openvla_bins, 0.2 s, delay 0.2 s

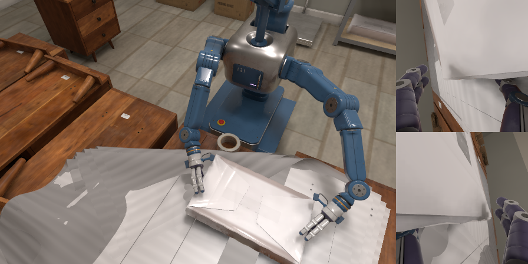R 18 234 1070, 23 93 -27, -20 -23 -95, 122, tips 0 -71 145, 12 68 146, -12 68 147. L 399 370 966, -70 70 12, 42 28 86, 120, tips 0 69 146, 12 -68 147, -12 -68 147. Camera 1056, 0 -64 -77

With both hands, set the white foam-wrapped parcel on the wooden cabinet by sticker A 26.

128 128 128 128 128 128 215 128 128 128 128 128 128 128 128 128 127 133 121 121 121 128 241 128 128 128 128 128 128 128 128 128
